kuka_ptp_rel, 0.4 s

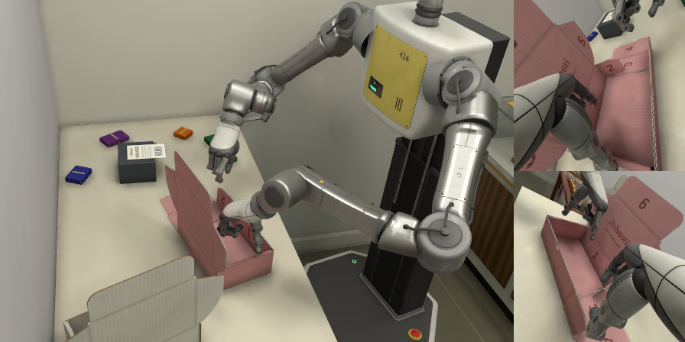R joints 26 37 -40 126 35 -69 18, 560 -94 123, 10 9 -99, 69 71 14, 28, tips 15 20 122, 17 82 123, 7 47 80, -11 44 71. L joints 43 50 -54 113 56 -57 13, 616 135 105, -1 1 -100, -61 79 1, 69, tips 9 6 134, 16 -111 135, 7 -47 80, -11 -43 71. Torso joints 775. Base. Camera 1066 1034 1037, -39 -72 -58, -90 43 7

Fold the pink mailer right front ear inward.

R: GRIP(28.8)
L: PTP_REL {A1 -2.50, A2 -5.45, A3 0.67, A4 1.80, A5 -15.66, A6 -7.62, A7 18.91}
L: GRIP(72.7)
L: SET_thumb({thumb_x -0.3, thumb_y 1.4, thumb_z -0.5})
